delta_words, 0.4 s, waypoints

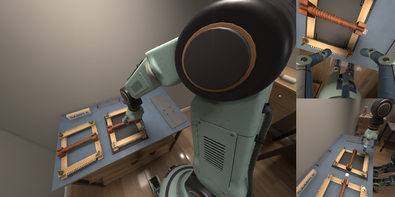R -69 556 312, -1 100 1, 97 1 24, 79, tips 0 -47 147, 41 24 146, -42 24 147. Base. Camera 710, 0 74 67, 100 0 0

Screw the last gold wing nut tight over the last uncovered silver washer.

R left 12 up 26 away 6 tipaway 0 close 1t500500500i500500500m500500500 B500500500
